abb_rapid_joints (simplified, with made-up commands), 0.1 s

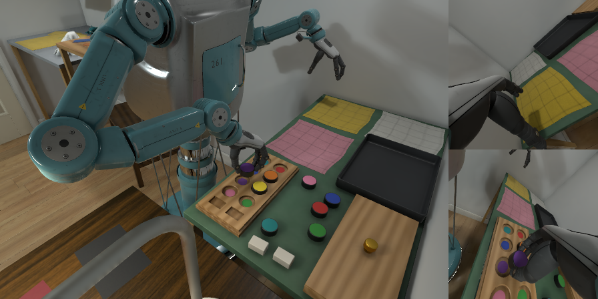R joints 34 63 -64 141 35 -54 22, 306 -147 73, 0 0 -100, 58 82 0, 35, tips 15 21 124, 22 71 125, 4 71 126. L joints -24 40 46 130 58 -78 0, 332 460 144, 0 0 -100, -100 0 0, 96, tips 15 12 123, 21 -106 124, 4 -106 125. Torso joints 290. Base. Camera 554 -647 552, -43 67 -60, 84 54 -1
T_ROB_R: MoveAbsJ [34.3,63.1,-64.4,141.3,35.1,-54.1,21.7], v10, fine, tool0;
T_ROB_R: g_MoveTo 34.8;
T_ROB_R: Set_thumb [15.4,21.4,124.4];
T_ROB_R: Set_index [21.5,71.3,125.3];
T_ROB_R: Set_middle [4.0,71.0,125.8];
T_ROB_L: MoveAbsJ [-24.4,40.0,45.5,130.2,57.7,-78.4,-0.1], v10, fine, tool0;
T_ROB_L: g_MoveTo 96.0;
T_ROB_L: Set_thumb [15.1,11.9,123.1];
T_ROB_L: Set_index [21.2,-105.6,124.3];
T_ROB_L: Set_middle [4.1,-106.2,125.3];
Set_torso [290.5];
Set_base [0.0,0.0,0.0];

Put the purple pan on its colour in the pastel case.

T_ROB_R: MoveAbsJ [30.8,63.4,-65.7,140.0,30.9,-51.4,21.9], v150, fine, tool0;
T_ROB_R: g_MoveTo 19.9;
T_ROB_R: Set_thumb [16.0,31.8,122.5];
T_ROB_R: Set_index [21.2,64.8,124.1];
T_ROB_R: Set_middle [4.6,67.1,124.5];
T_ROB_L: MoveAbsJ [-24.4,40.1,45.5,130.2,57.6,-78.4,0.0], v10, fine, tool0;
